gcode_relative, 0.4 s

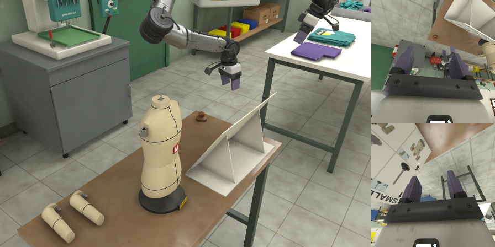R 308 -66 261, -1 17 -98, -97 -26 -3, 58. L 358 204 468, -21 -27 -94, 76 -65 2, 78. Base. Camera 1520 -664 877, -81 26 -53, 29 96 3

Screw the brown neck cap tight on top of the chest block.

T1 G91 G1 X-54.7 Y-25.0 Z-69.0 A-3.7 B-0.7 C1.0 S58.0
